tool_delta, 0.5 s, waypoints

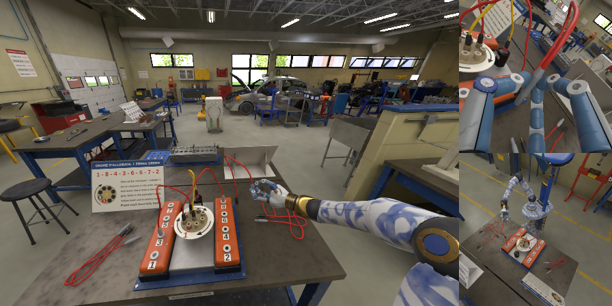R 107 445 525, -75 16 64, 64 -4 76, 5, tips 0 -15 145, 4 6 142, -6 6 141. Base. Camera 752, 0 46 89, 100 0 0

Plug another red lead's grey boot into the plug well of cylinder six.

R496498503500500500501t500520488i482486485m518487485 B500500500
